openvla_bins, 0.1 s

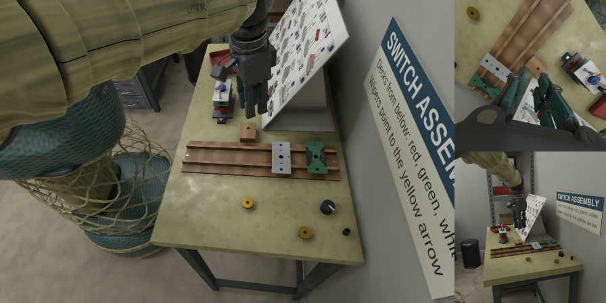R 59 -109 569, 13 57 81, -33 -74 58, 25. Camera 521, -8 -60 -80

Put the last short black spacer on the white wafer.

136 143 120 129 133 131 57
